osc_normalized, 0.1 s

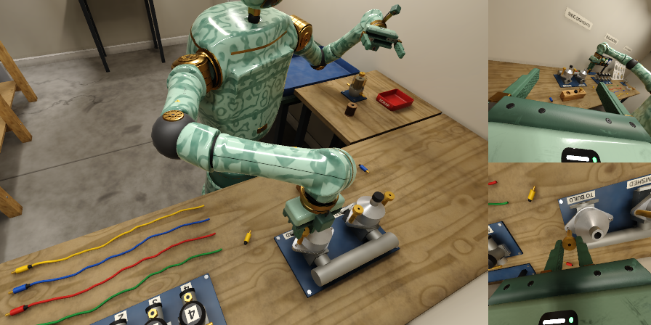R 562 -318 167, 1 2 -100, 35 94 2, 25. L 379 326 333, 63 -78 -7, -76 -63 16, 110. Base. Camera 656 -627 701, -47 49 -74, 70 71 3

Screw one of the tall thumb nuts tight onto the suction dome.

[-0.010, -0.005, -0.017, 0.000, 0.000, 0.000, 1.00, 0.000, 0.000, 0.000, 0.000, 0.000, 0.000, -1.00, 0.000, 0.000, 0.000]
